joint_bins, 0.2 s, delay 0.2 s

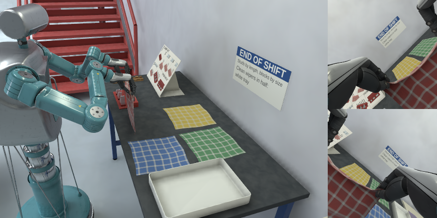R joints 66 25 -62 124 10 -106 69, 516 -93 259, 39 -3 -92, 92 -9 39, 0, tips 16 39 125, 21 50 126, 4 48 126. L joints 49 21 -39 124 8 -94 41, 535 110 260, 39 -3 -92, -92 9 -39, 0, tips 16 -38 125, 24 -48 125, 4 -47 126. Torso joints 337. Base. Camera 274 -1277 834, 29 82 -49, 95 -32 2

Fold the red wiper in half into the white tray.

188 127 77 123 185 121 198 0 128 128 128 128 128 128 128 128 128 135 133 139 123 155 134 112 0 128 128 128 128 128 128 128 128 128 127 128 128 128
